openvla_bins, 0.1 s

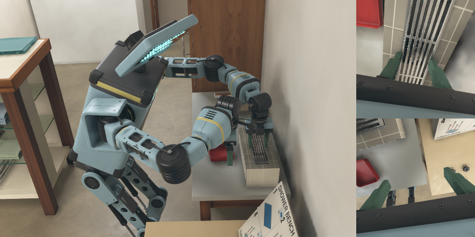R 193 131 1428, 7 84 53, -4 54 -84, 110. L 344 110 1611, 7 84 54, 100 -4 -6, 56. Base. Camera 1087, -7 -84 -53

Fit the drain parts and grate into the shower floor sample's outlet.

128 128 128 128 128 128 254 128 129 128 128 128 128 163 128 128 128
